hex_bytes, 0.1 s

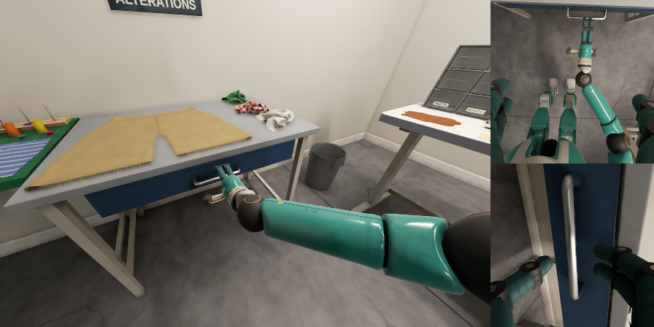R -76 359 411, -41 35 84, -16 -94 32, 44, tips 0 -30 146, 12 31 147, -12 31 147. L -74 -86 282, 0 100 0, 90 0 44, 126, tips 0 75 145, 12 -74 147, -12 -74 147. Base. Head -26 35. Camera 1050, 0 58 81, 100 0 0

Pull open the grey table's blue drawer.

7FF7FC832800800800BE98008138008007EE8008007EE800800800800800800800000800800800800800800800800800800800800800800
